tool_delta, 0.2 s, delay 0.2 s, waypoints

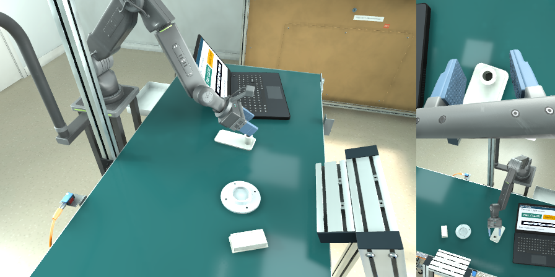R 128 564 731, 78 62 5, 6 0 -100, 58. Camera 655, -1 65 76, 100 1 0

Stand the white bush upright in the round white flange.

R468496531
